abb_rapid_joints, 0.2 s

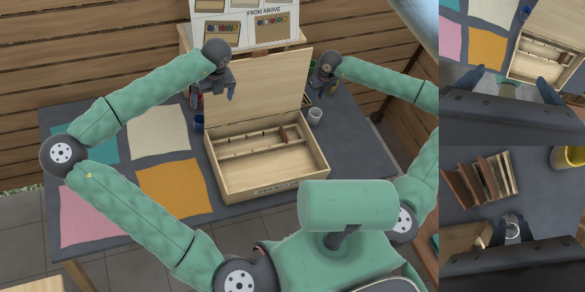R joints 96 65 -102 104 -89 84 -141, 747 -438 111, -1 0 -100, 0 -100 0, 26. L joints 115 41 -90 114 -66 97 -105, 634 100 404, 0 0 -100, 0 -100 0, 110. Torso joints 583. Base. Camera -169 453 1450, 50 -25 -83, -35 -93 7
T_ROB_R: MoveAbsJ [96.5,65.0,-101.6,103.8,-88.8,83.8,-141.3], vmax, fine, tool0;
T_ROB_R: g_MoveTo 26.0;
T_ROB_L: MoveAbsJ [115.1,40.8,-90.1,113.8,-66.1,97.0,-105.5], vmax, fine, tool0;
T_ROB_L: g_MoveTo 110.0;
Set_torso [582.8];
Set_base [0.0,0.0,0.0];

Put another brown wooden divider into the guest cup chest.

T_ROB_R: MoveAbsJ [95.0,62.2,-100.9,99.8,-89.2,82.9,-143.4], vmax, fine, tool0;
T_ROB_L: MoveAbsJ [115.0,40.8,-90.2,114.0,-66.2,96.9,-105.4], vmax, fine, tool0;
Set_torso [585.9];
Set_base [0.1,0.0,0.0];
